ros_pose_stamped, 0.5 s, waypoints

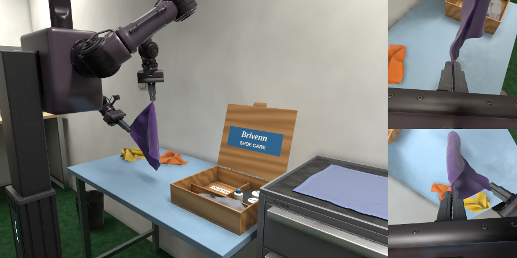R 405 -42 401, 16 12 -98, -76 65 -4, 2. L 372 113 237, 34 -72 -61, -91 -41 -2, 2. Base. Camera -363 -1035 523, 71 68 -21, 69 -72 0
right_pose: {position: {x: 0.4054, y: -0.0422, z: 0.4011}, orientation: {x: -0.419, y: 0.903, z: 0.021, w: 0.096}}
right_gripper: {position: 0.0019}
left_pose: {position: {x: 0.3717, y: 0.1135, z: 0.2365}, orientation: {x: 0.752, y: -0.489, z: 0.376, w: 0.232}}
left_gripper: {position: 0.0019}
base: {forward: 0.0000, left: 0.0000, turn_left: 0.000}

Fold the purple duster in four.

right_pose: {position: {x: 0.3868, y: -0.0558, z: 0.3846}, orientation: {x: -0.436, y: 0.896, z: 0.039, w: 0.078}}
right_gripper: {position: 0.0000}
left_pose: {position: {x: 0.3803, y: 0.1329, z: 0.2700}, orientation: {x: 0.717, y: -0.611, z: 0.263, w: 0.208}}
left_gripper: {position: 0.0000}
base: {forward: -0.0001, left: 0.0000, turn_left: 0.000}
